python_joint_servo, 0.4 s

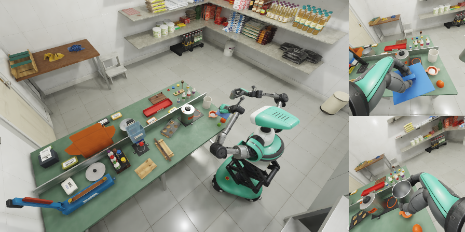R joints 126 78 -76 137 69 -69 125, 494 -163 1154, 52 68 -51, 79 -61 -1, 51, tips 15 13 124, 24 78 125, 6 79 125, -10 43 56, -22 42 51. L joints 132 57 -60 118 98 -99 85, 410 127 1209, 9 -40 -91, -98 -20 -1, 11, tips 15 -33 124, 24 -59 125, 7 -60 125, -10 -43 56, -22 -42 51. Torso joints 166. Base. Camera 50 1055 2216, 46 -44 -77, -68 -73 1
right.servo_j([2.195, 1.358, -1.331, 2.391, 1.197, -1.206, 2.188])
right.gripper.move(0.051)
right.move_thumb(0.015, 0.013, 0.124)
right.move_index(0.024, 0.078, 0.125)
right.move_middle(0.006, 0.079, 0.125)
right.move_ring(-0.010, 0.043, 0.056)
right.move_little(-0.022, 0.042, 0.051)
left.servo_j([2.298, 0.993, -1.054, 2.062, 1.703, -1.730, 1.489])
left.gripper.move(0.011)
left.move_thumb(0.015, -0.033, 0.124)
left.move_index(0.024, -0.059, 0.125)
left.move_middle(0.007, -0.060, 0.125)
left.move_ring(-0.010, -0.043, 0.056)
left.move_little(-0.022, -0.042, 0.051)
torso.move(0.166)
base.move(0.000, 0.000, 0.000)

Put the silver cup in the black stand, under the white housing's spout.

right.servo_j([2.196, 1.355, -1.330, 2.391, 1.196, -1.209, 2.190])
right.gripper.move(0.036)
right.move_thumb(0.016, 0.040, 0.119)
right.move_index(0.023, 0.066, 0.123)
right.move_middle(0.006, 0.065, 0.121)
right.move_ring(-0.011, 0.043, 0.056)
right.move_little(-0.021, 0.041, 0.052)
left.servo_j([2.297, 0.996, -1.052, 2.062, 1.704, -1.729, 1.487])
left.gripper.move(0.000)
left.move_thumb(0.017, -0.051, 0.118)
left.move_index(0.022, -0.051, 0.122)
left.move_middle(0.006, -0.052, 0.121)
left.move_little(-0.021, -0.042, 0.051)
base.move(0.008, 0.077, -0.030)
